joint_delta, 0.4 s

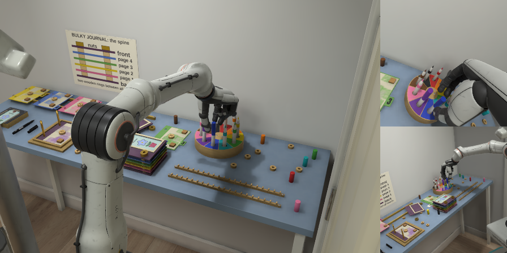R joints -23 3 99 -20 40 9, 644 250 134, 9 9 -99, 98 18 11, 38, tips 21 37 177, 33 96 178, 9 96 178, -14 57 92, -31 56 84. Torso joints 287. Base. Camera -168 -559 811, 56 65 -52, 75 -66 0

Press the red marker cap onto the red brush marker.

R509496478501530478501t500500500i500501500r500500501l500500500
